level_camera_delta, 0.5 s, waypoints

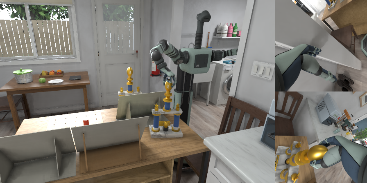R 206 354 1099, -1 100 0, 81 0 -59, 46, tips 12 7 105, 20 66 106, 5 65 105, -8 34 54. L 998 459 1680, 1 100 0, 37 0 93, 81, tips 13 10 103, 18 -89 104, 3 -90 105, -11 -90 102. Base. Camera 1507, 0 34 94, 100 -1 0

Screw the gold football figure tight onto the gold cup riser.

R499501500500614500483t503528495i499487498m500485496r500500497 L501501500500500500500 B500500500
